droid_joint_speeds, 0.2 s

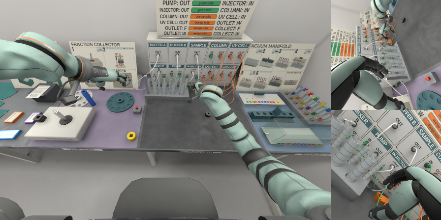R joints 36 25 -20 102 26 -82 59, 604 -174 949, 38 -1 -93, 93 0 38, 54, tips 12 6 105, 18 73 106, 3 73 105. L joints 121 89 -104 133 88 -47 18, 453 197 1123, 45 22 -86, -43 90 0, 61, tips 12 -2 105, 18 -75 105, 3 -76 105. Torso joints 270. Base. Head 0 46. Camera 123 1 1392, 62 0 -78, 0 -100 0

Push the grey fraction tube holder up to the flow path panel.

[-0.03, 0.21, 0.19, 0.79, 0.73, -0.80, -0.13, 0.26, 0.000, 0.000, 0.000, 0.000, 0.000, 0.000, 0.000, 0.000, 0.000, 0.01, 0.00, 0.00, 0.00, 0.01, -0.01, 0.00, 0.25, 0.000, 0.000, 0.000, 0.000, 0.000, 0.000, 0.000, 0.000, 0.000, -0.002, 0.000, 0.000, 0.00, 0.00, 0.00]
